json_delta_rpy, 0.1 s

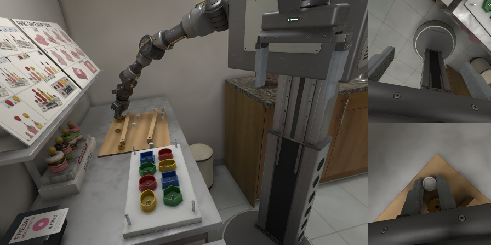R 347 -891 32, 23 -48 -85, -91 -42 0, 24. L 321 138 396, 0 0 -100, 0 -100 0, 110. Base. Camera 681 302 506, -52 -73 -44, -79 61 -8

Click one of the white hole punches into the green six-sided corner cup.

{"right": {"grip": 0.00}}
